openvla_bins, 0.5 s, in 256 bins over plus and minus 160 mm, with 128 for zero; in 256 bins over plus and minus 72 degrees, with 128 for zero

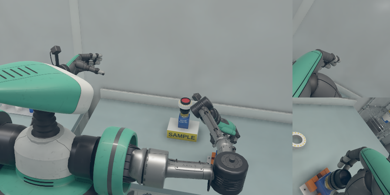R 289 172 1539, 0 82 57, 97 -13 20, 49, tips 13 16 124, 24 80 125, 6 79 125, -10 40 60, -21 40 54. L -170 -122 1497, 96 8 26, 17 57 -81, 96, tips 15 12 123, 21 -106 124, 4 -106 125, -13 -107 122, -28 -104 102. Base. Camera 1126, 1 -82 -57

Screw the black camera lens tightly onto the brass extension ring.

130 128 127 128 104 111 127 129 128 129 128 127 129 129 128 128 128 128 130 128 128 129 128 128 128 128 128 128 255 128 128 128 128 128 128 128 128 128 128 128 128 128 128 128 128 128 128
